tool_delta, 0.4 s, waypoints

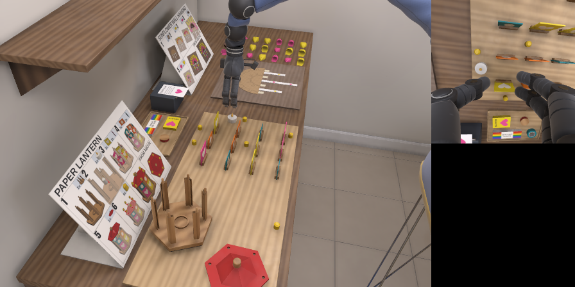R 73 784 1206, -1 100 -8, -22 -8 -97, 45, tips 0 -34 176, 15 33 178, -15 33 178. Base. Camera 1742, 1 64 77, 100 -1 0

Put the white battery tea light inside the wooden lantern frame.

R489439575500499500501t500500500i500500500m500500500 B500500500
